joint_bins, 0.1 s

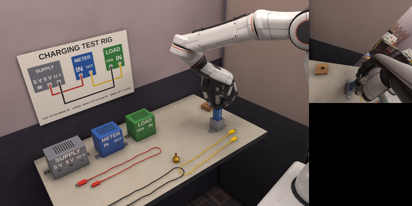R joints -7 12 99 -67 120 98, 502 -56 128, 1 -1 -100, -62 -78 0, 29, tips 20 41 177, 34 88 177, 8 94 178, -15 61 79, -32 59 72. Torso joints 364. Camera -73 775 689, 66 -57 -48, -68 -73 -8

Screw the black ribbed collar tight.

128 128 128 128 128 128 58 128 127 128 128 129 128 128 129 128 128 128 128 128 128 128 128
